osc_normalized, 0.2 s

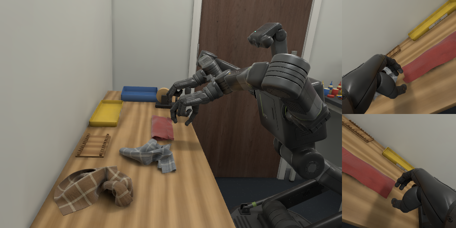R 528 -119 878, 27 0 -96, 96 -3 27, 30, tips 15 24 124, 24 69 125, 6 70 125, -10 40 66, -21 39 59. L 530 105 878, 26 -1 -96, -96 2 -26, 30, tips 15 -24 124, 23 -69 126, 6 -70 125, -10 -40 66, -21 -39 59. Base. Camera 668 1080 1231, -9 -94 -32, -100 8 6

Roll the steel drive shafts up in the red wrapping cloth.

[0.017, -0.029, -0.001, 0.000, 0.000, 0.000, 0.37, 0.000, 0.000, 0.000, 0.000, 0.000, 0.000, 0.000, 0.000, 0.000, 0.000, 0.000, 0.000, 0.000, 0.000, 0.000, 0.015, -0.024, 0.000, 0.000, 0.000, 0.000, 0.36, 0.000, 0.000, 0.000, 0.000, 0.000, 0.000, 0.000, 0.000, 0.000, 0.000, 0.000, 0.000, 0.000, 0.000, 0.000, -0.009, 0.019, 0.000]
